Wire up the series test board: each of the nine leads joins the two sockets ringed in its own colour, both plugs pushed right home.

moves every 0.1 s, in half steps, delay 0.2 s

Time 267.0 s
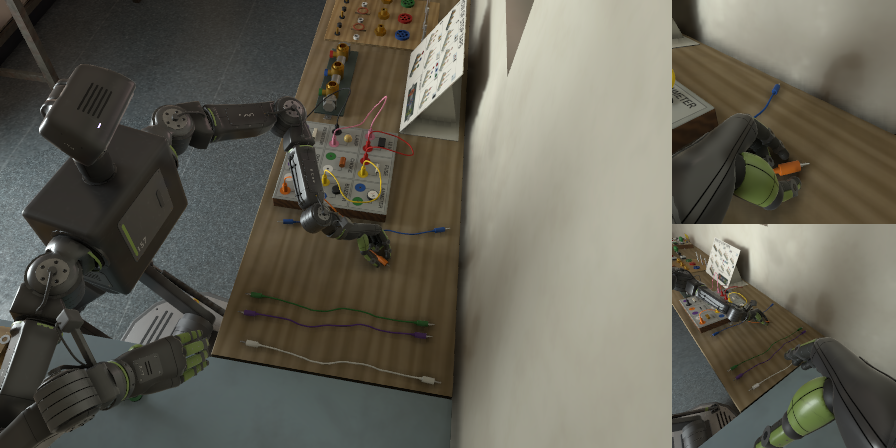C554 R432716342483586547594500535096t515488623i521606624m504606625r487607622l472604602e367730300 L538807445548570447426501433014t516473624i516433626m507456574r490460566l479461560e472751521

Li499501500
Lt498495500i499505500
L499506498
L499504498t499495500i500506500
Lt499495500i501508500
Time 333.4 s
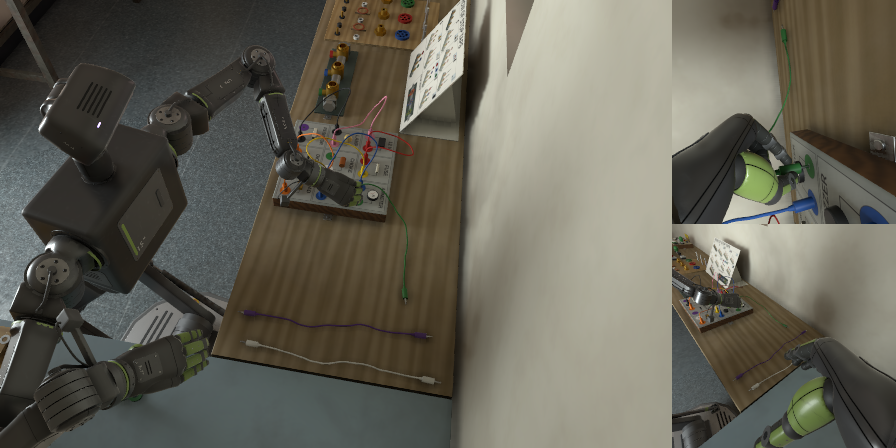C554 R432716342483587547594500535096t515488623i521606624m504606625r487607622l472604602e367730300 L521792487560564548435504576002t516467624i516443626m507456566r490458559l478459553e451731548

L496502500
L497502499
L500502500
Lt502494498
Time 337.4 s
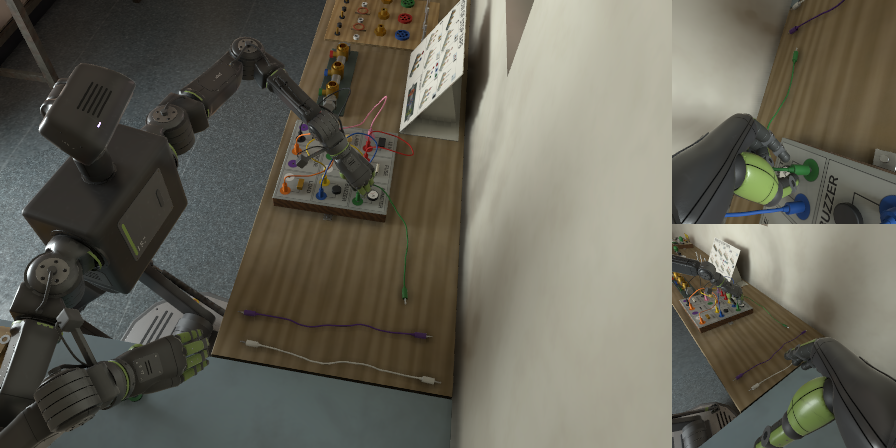C554 R432716342483587547594500535096t515488623i521606624m504606625r487607622l472604602e367730300 L522788488522596518436501576007t515469624i515437625m506457574r490460566l479461559e445727552

L502496506493500507500t499496500i500505500
Lt499496500i500504500
Lt500498499i500503499
L497500499t501492498i502509497m500500498r500499498l500499498
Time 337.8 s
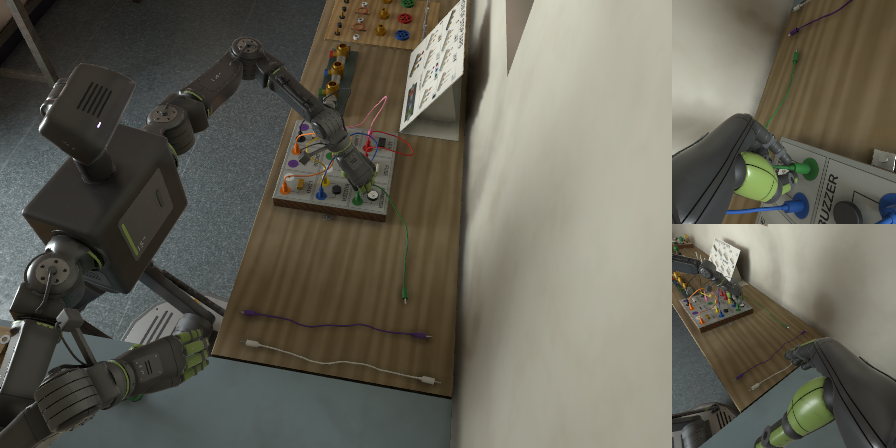C554 R432716342483587547594500535096t515488623i521606624m504606625r487607622l472604602e367730300 L522788489518597514436501576001t515465624i516442626m506457574r490460566l479461560e445727552

L496504498t502485495i503515494m500500497r500500497l501500497
L494508499i503515494m500500497r500500497l501499497
L496512500t501485495i502515494m500500497r500500497l501499497
L497516502t502484494i502516493m500500497r500500497
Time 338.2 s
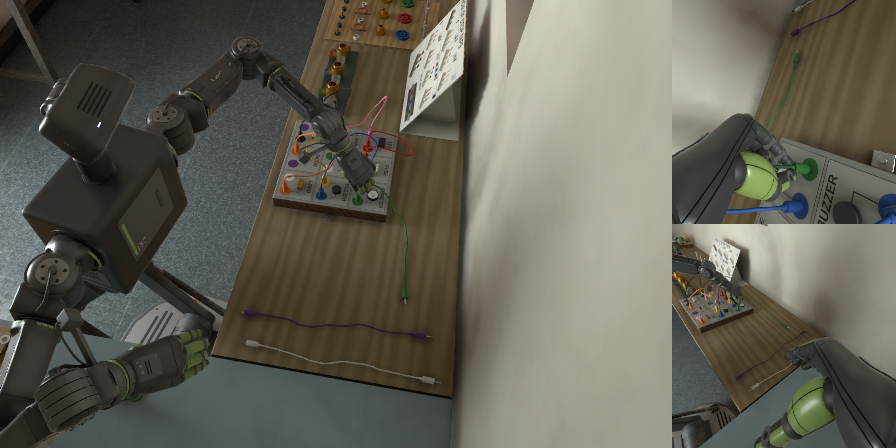C554 R432716342483587547594500535096t515488623i521606624m504606625r487607622l472604602e367730300 L522788489518597514435501576000t515462624i517445625m506457572r490460564l479461558e445727552

L497520502m500500497r500500497l500500498
L496524505t502484494m500500497r500500497l500500498
L496528505i502517493m500500497l500500498
L496532505m500500497r500499498l500499498
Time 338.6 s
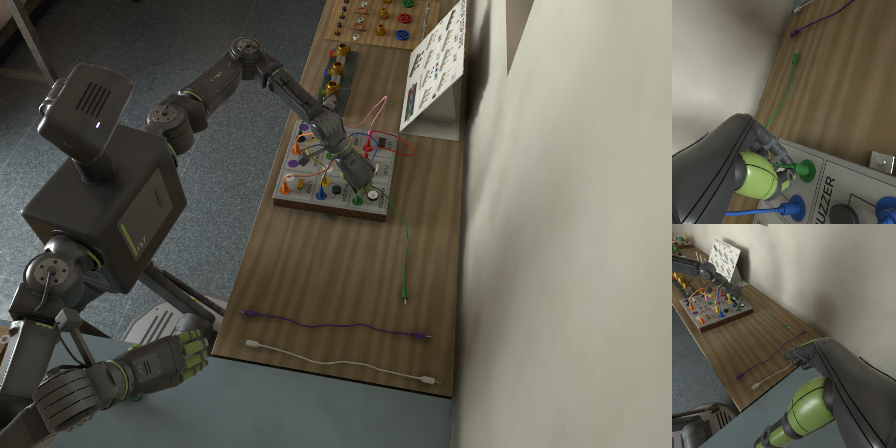C554 R431716342483587547594500535096t515488623i521606624m504606625r487607622l472604602e367730300 L522789488519597513436502577000t515461624i517446625m506456568r490460560l479460555e445728552

L498528504
L496530505m500499498r499499498l500499498
hold
L494530506
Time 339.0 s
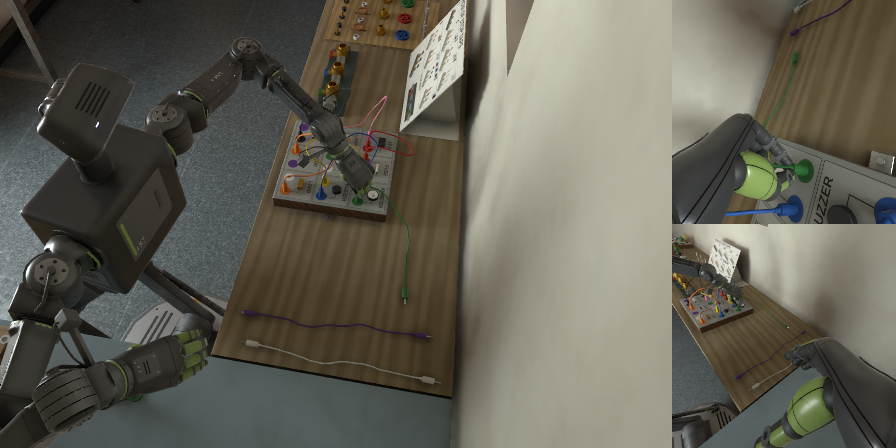C554 R431716342483587547594500535096t515488623i521606624m504606625r487607622l472604602e367730300 L522791488520597513436503576000t514461624i516446625m506456565r491459558l479459552e445728552

Lm500499499r500498499
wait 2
L496520505t504486495i503513495m500501500r500500501l500500501
L494510506t503496498i501503498m500502503r500501504
L496502505t502508500i499492500m500502508r500502508l501502505
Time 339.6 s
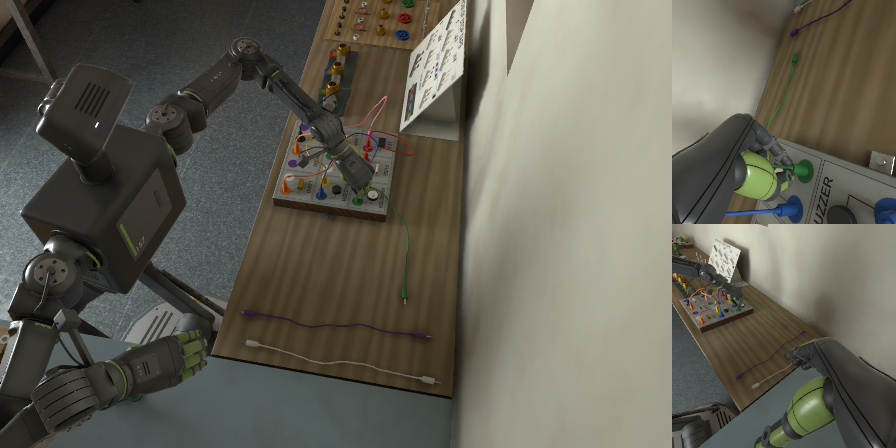C554 R431716342483587547594500535096t515488623i521606624m504606625r487607622l472604602e367730300 L522791488520597513436503576000t513461623i516446625m506454563r490457556l478459551e445728552

L494494502t502512501i498488501m500501509r500501506l501502507
L489480493t501513501i498488501m500500507r500500502
L483466485498498501500t500506501m500500502r500500502l500500504
L486450478494492506500i500498500m500500502
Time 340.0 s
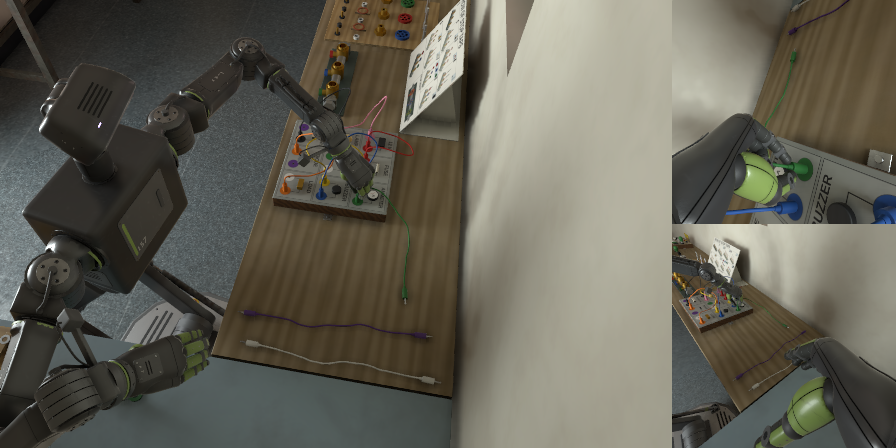C554 R432717342483587547594500535096t515488623i521606624m504606625r487607622l472604602e367730300 L522790488518597514436501576005t515467624i516439625m507457571r490459563l479461556e445728552

L494438475490486514500r500500502
L507432467483480518500i500501500r500501501
L521436458481478519500r500501501
L533456444480478520500e550480464
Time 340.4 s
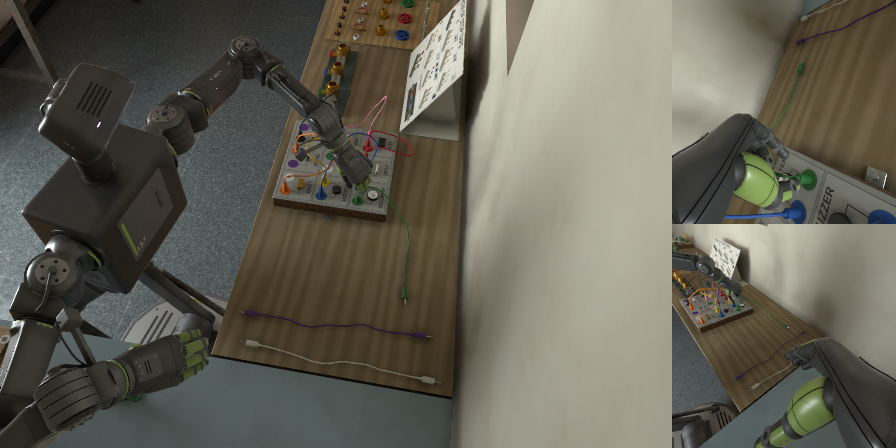C554 R432716342483587547594500535096t515488623i521606624m504606625r487607622l472604602e367730300 L519779483510599509430501571014t515474624i515432625m507457574r490459565l479461560e447726550

L542478431478476518500e558482456
L544494427477476517500e557490452
L541506427477478517500e553496450
L542510428475478513500
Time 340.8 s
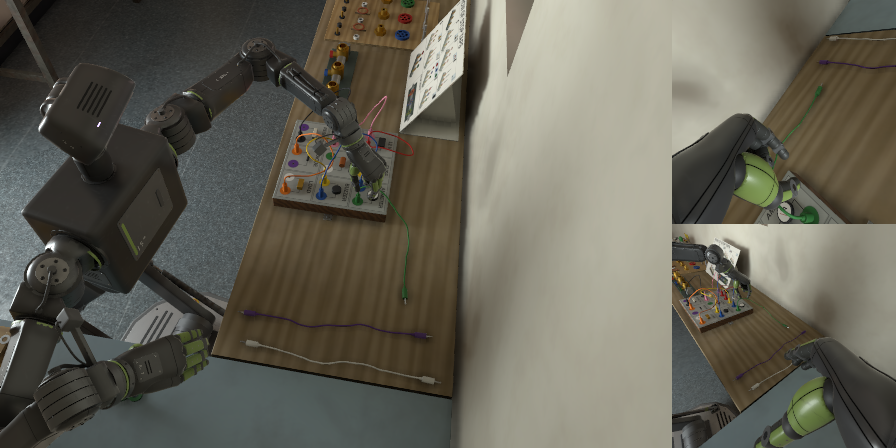C554 R432716342483587547594500535096t515488623i521606624m504606625r487607622l472604602e367730300 L526771472497600495419501559014t515474625i515433625m507457574r490460566l479461560e456723544

L541514429477478512500
L539520430476476511500
L538526433473476510500
L535534435473478510500
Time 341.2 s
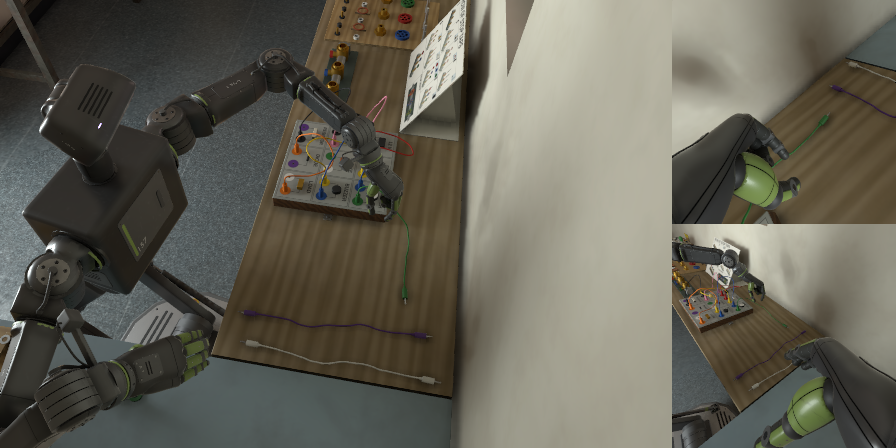C554 R432716342483587547594500535096t515488623i521606624m504606625r487607622l472604602e368730300 L535773455488596476411500545014t515474625i515433625m507457574r490460566l479461560e468723533

L533542436474478507500
L529550441474476507500
L525556449473476505500e521534458
L518560458474478504500e515536464
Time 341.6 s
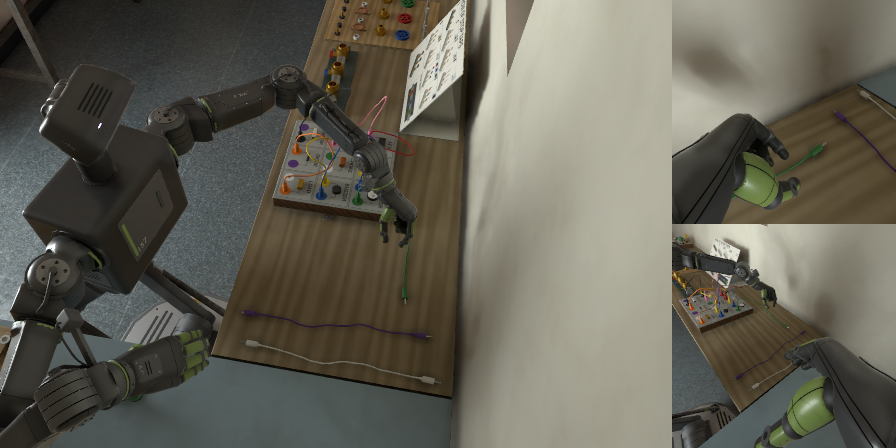C554 R432716342483587547594500535096t515488623i521606624m504606625r487607622l472604602e367730300 L544780439487589455404500529014t515474625i515433625m507457574r490460566l479461560e475729523

L514560465476480503500e510536470
L508554476479484501500
L505544482484486501500
L502536489488490500500
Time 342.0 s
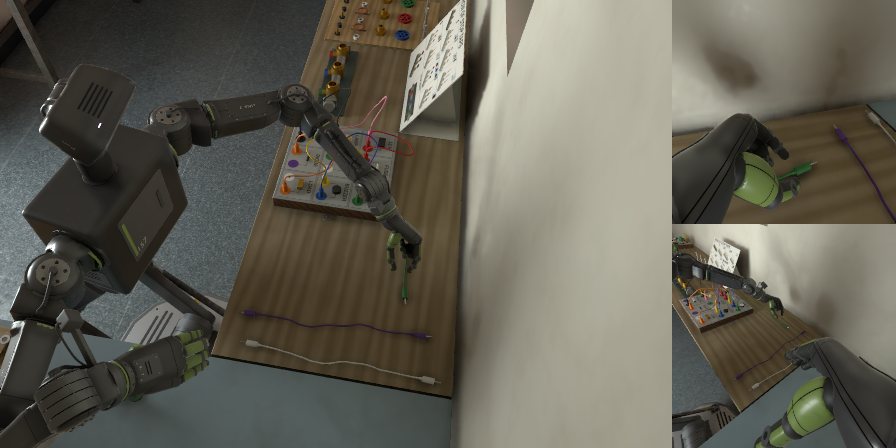C554 R432717342483586547594500535096t515488623i521606624m504606625r487607622l472604602e367730300 L549793428492578437401499512014t515474625i515433625m507457574r490460566l479461560e478736515

L501526494491492501500
L500512496
hold
hold
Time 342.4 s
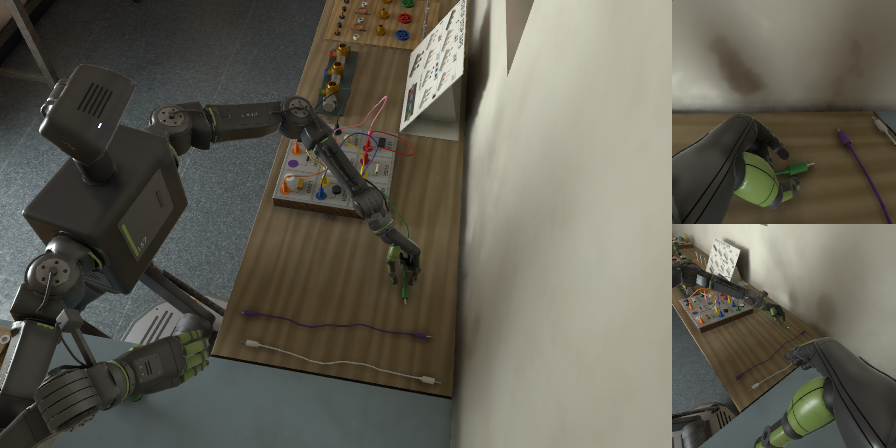C554 R432716342483586547594500535096t515488623i521606624m504606625r487607622l472604602e367730300 L551801425496571430400499504014t515474625i515433625m507457574r490460566l479461560e478743512

hold
L498498504499500498500
L498500501
L500504493
L502510485500498500500
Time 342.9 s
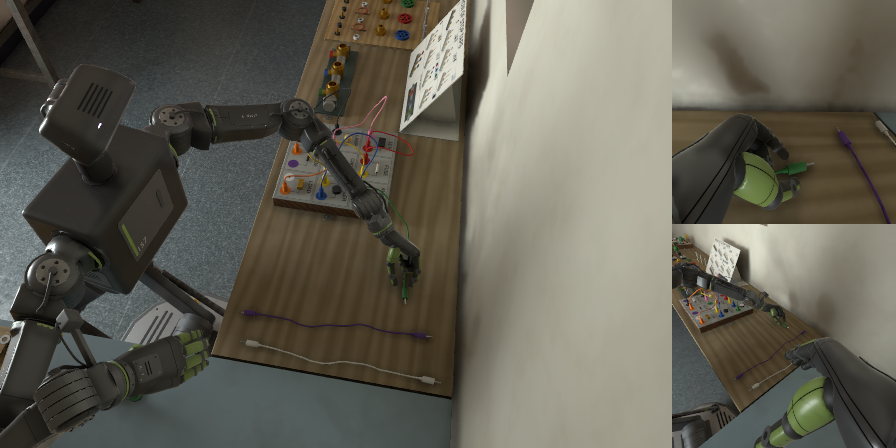C554 R432716342483586547594500535096t515488623i521606624m504606625r487607622l472604602e367730300 L551802424497571429400500504014t515474625i515433625m507457574r490460566l479461560e478744512

L504516483
L502520485499498498500
L502516492
L499512498
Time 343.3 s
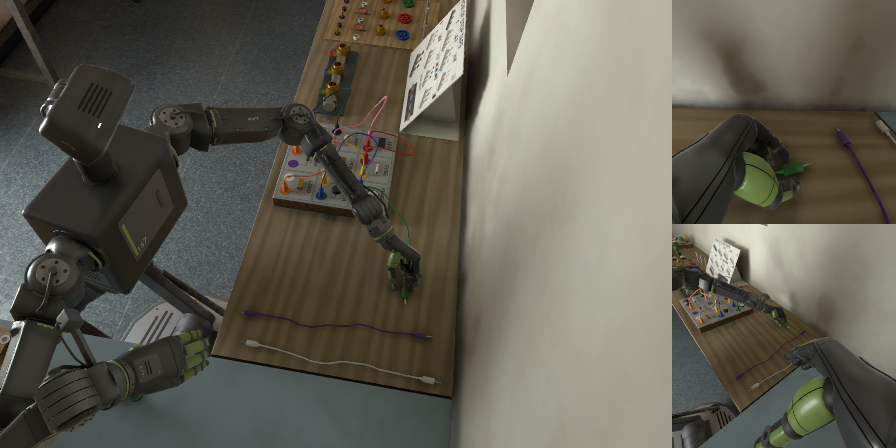C554 R432717342483586547594500535096t515488623i521606624m504606625r487607622l472604602e367730300 L551805422498570429400500503014t515474625i515433625m507457574r490460566l479461560e479747509

hold
hold
L498506501
Lt497500500
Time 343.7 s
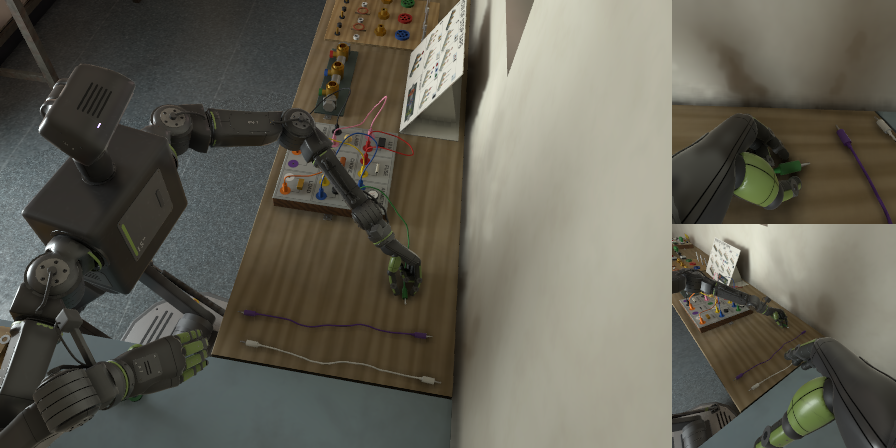C554 R431716342483587547594500535096t515488623i521606624m504606625r487607622l472604602e367730300 L552806420499570428400501503014t517473625i515433625m507457574r490460566l479461560e479749507

Lt498495500i500504500
L498506501501500502500
L497506499502500503500t498494500i500505500
L497504499502500503500t498494500i500505500
Lt498494500i500505500
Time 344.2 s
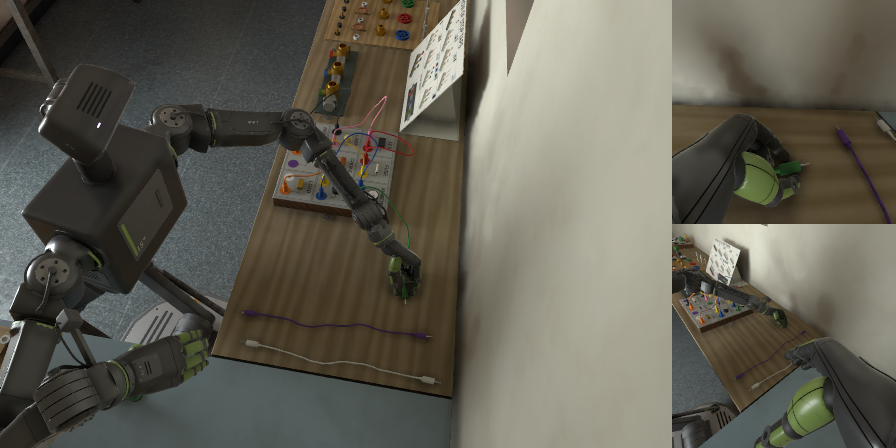C554 R432717342483586547594500535096t515488623i521606624m504606625r487607622l472604602e367730300 L552806420499570428400500502010t517471625i516435626m507457575r490460566l479461560e479749507

L497506502t499494500i500506500
Lt499493499i501506500
Lt499497499i501504499
Lt499493498i501507498m500500499l500500499
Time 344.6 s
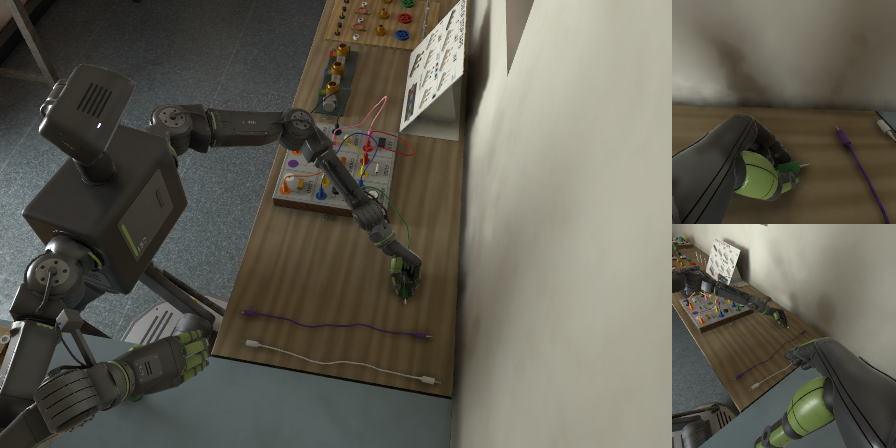C554 R432717342483586547594500535096t515488623i521606624m504606625r487607622l472604602e367730300 L552806420498570429400500502003t516466625i516440626m507457575r490460566l479461560e479748507

L497504502t499489496i501511496m500500497r500500498l500500498
L497500502t500486495i502513495r500500497l501500497
L497494502i502513495m500500497r500500497
L497486502m500500497r500500497l501499498e502486503
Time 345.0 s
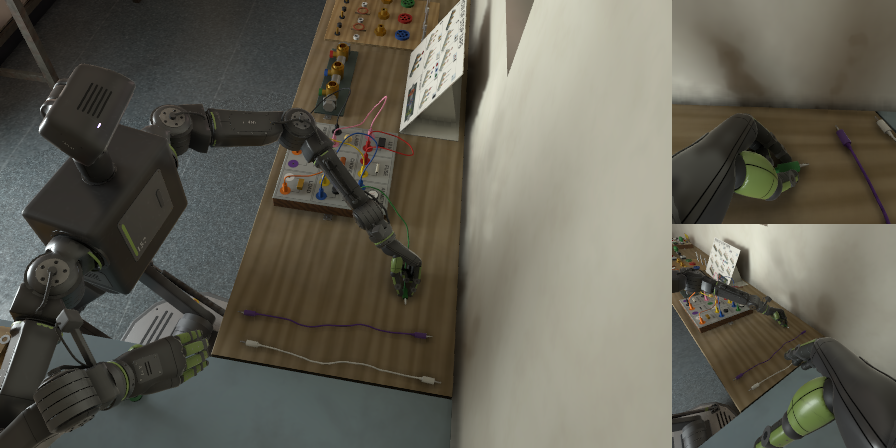C554 R432717342483586547594500535096t515488623i521606624m504606625r487607622l472604602e367730300 L552806420498570429400499502000t516464625i516441626m507457572r490460564l479460558e479748507

L497474502t500491497i501509497m500500497r500500497l500500498
L498472504t500494498i500506498m500500497r500500497l500500498
L498482504m500500497r500499498l500500498
L498492501
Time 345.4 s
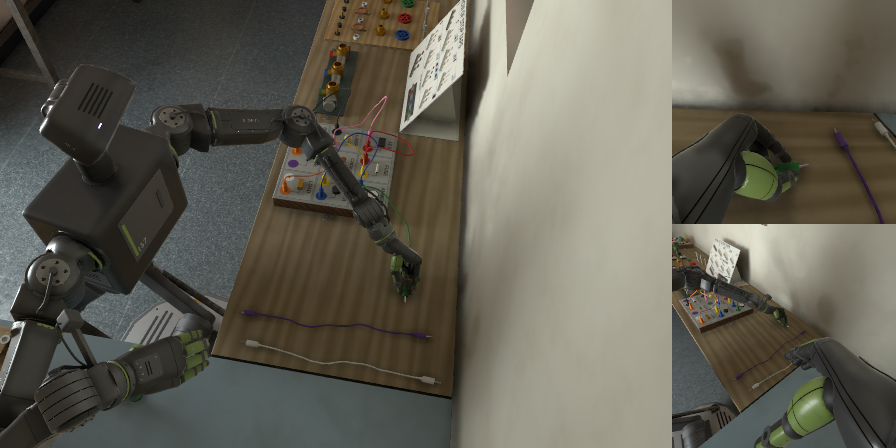C554 R432717342483586547594500535096t515488623i521606624m504606625r487607622l472604602e367730300 L552803420498570429400499502001t516464625i516441626m507456569r490460561l479460555e480746508

Lr499498499l500499499
hold
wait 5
L497480507502502499500t501492498i501509498
L496460512506506498500i501509497m500499499r500500499
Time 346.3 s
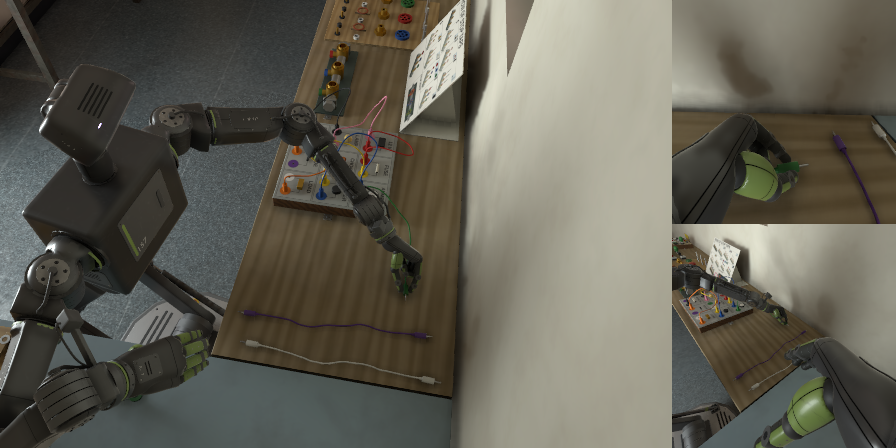C554 R432716342483586547594500535096t515488623i521606624m504606625r487607622l472604602e367730300 L552802420498570429400499502001t516465625i516440626m507456567r490458559l478459553e480745508

L493442519513512499500t501491498m500499498l500500499
L488434526518518498500r500499499
L482430540522522498500t501489497i501509497m500500498r500499499
L477434553526524496500r500499499l500499499
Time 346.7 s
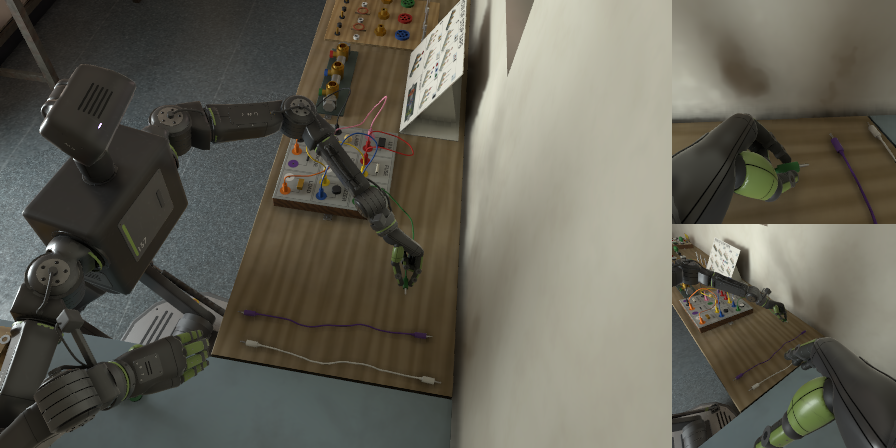C554 R432716342483586547594500535096t515488623i521606624m504606625r487607622l472604602e367730300 L551795422495574433400500507002t516465625i516441626m507456566r490458558l478459553e480739511

L472438560526526493500t501488496i502511496
L469444567526526493500t501487496i502513496r500500499
L468450572525526491500t502485495i503515495m500499499l501500499
L468454572524526489500t502483494i503516494e473470543
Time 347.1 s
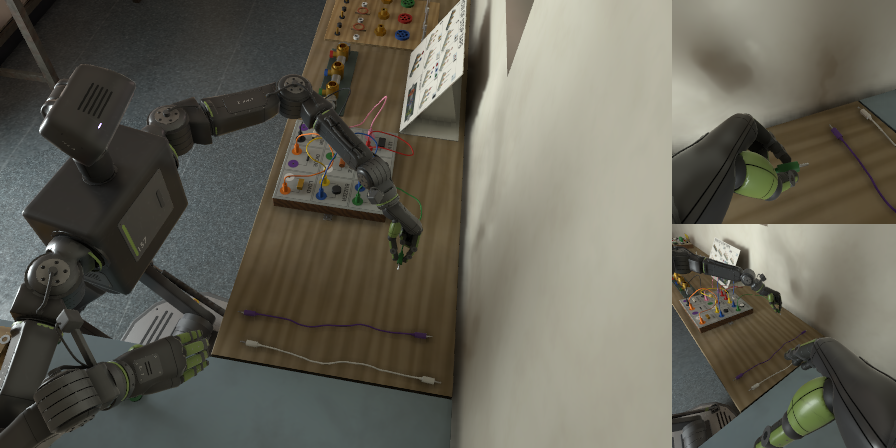C554 R432716342483586547594500535096t515488623i521606624m504606625r487607622l472604602e367730300 L546781433487585449403500524001t516464625i516441625m507455564r490457557l478458552e477729519

L467456571524526489500t502482493i503518493
L465456572524526489500r500499499
L466458574523526488500
L466460574522524486500
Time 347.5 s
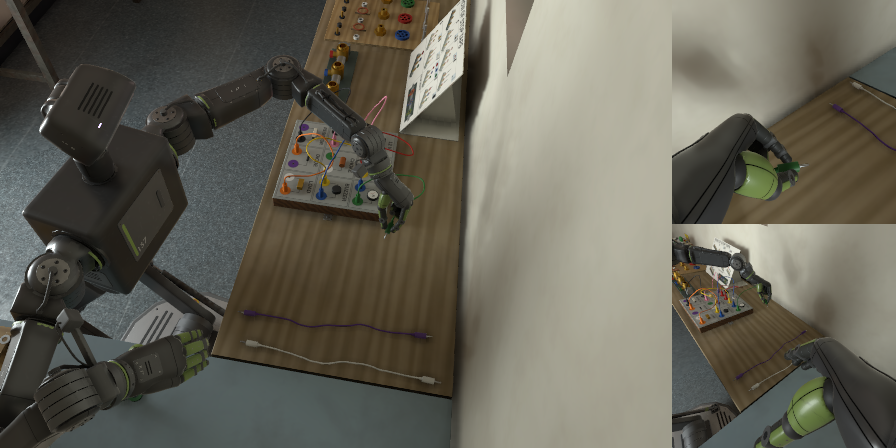C554 R432716342483586547594500535096t515488623i521606624m504606625r487607622l472604602e367730300 L539771449486594469410501543001t516464625i516441626m507455563r490457556l478458551e470723530

L464462575521524484500
L464462575521526484500
L464462575520526483500
L463464576519526481500
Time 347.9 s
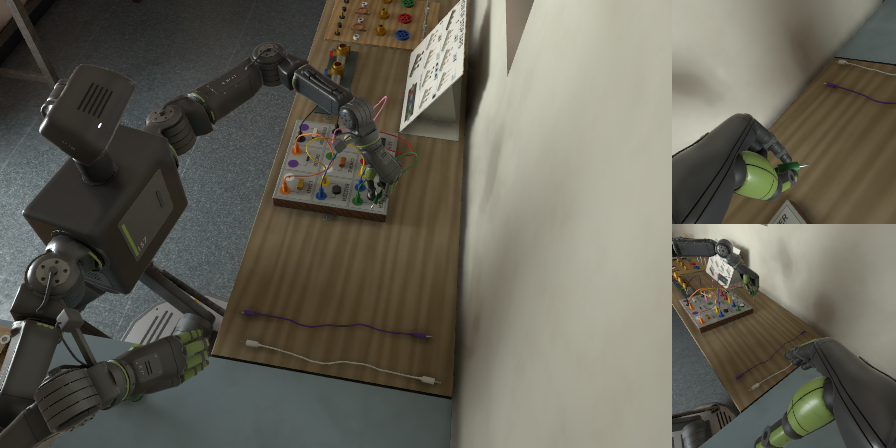C554 R432716342483586547594500535096t515488623i521606624m504606625r487607622l472604602e367730300 L531763466493599488419501559001t516464624i516441626m507455563r490457556l478458551e461721540

L463468576519526481500
L461472577516524480500
L460478579515524479500
L460484582515526479500t502488496i501513496
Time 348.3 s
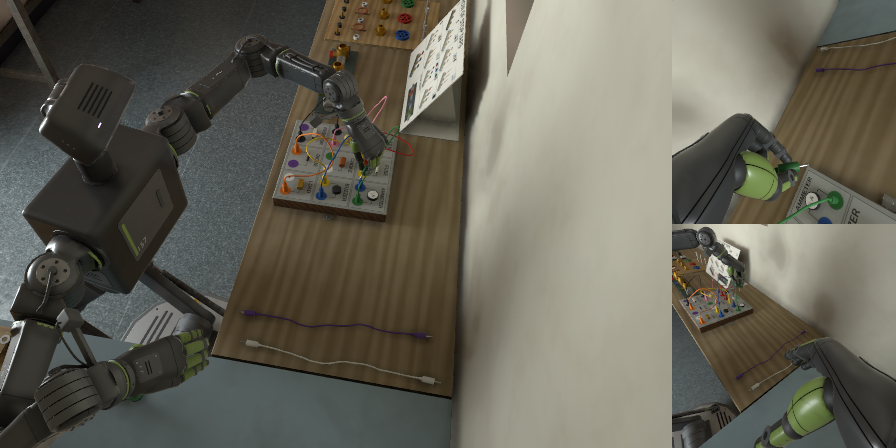C554 R432716342483586547594500535096t515488623i521606624m504606625r487607622l472604602e367730300 L523756483506600503433502574001t516464624i516441626m507455563r490457556l478458551e450722549

L459494581513526480500t502492498i501508498
L459506581512526478500i501509497
L460518579511526476500e415532523
L461530577511524476500r500500501e412538518
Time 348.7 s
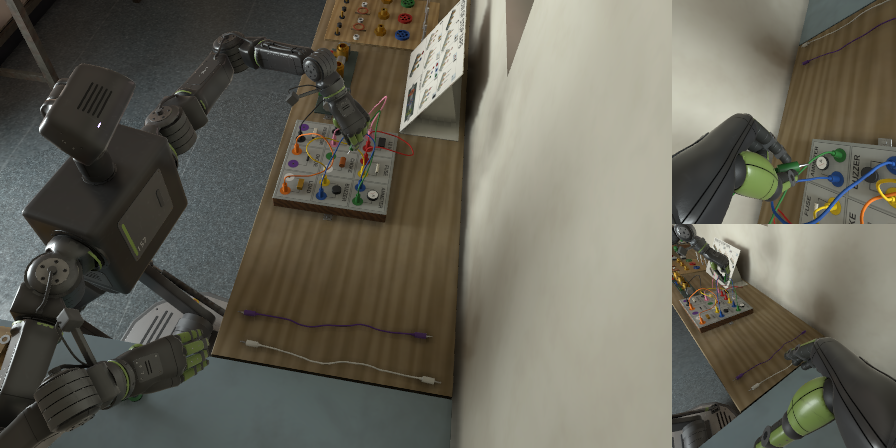C554 R432716342483586547594500535096t515488623i521606624m504606625r487607622l472604602e368730300 L515753501524596511448503586001t517464625i516441626m507455563r490457556l478458551e434727557

L466544569508524476500
L468558562508526476500
L473568555508526476500
L478574547506526475500e439542494
